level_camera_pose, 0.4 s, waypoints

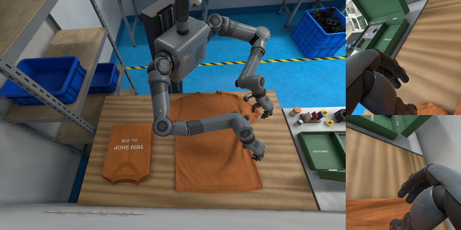R 343 841 234, -2 100 1, 84 2 -55, 40, tips 17 19 123, 26 75 125, 6 75 124, -15 75 121. L 438 838 449, -1 100 0, -81 -1 59, 40, tips 17 -19 123, 26 -75 125, 6 -75 125, -15 -75 121. Base. Camera 957, -7 87 48, 100 8 0
R586710308498600501584502445040t500500500i500500500m500500500r500500500 L609709362499600500419499559040t500500500i500500500m500500500r500500500 B500500500

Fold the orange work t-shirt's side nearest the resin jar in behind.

R601718278498600501590502457040i500501500 L620721369499600501425499566041t500501500i500499500m500499500r500499500
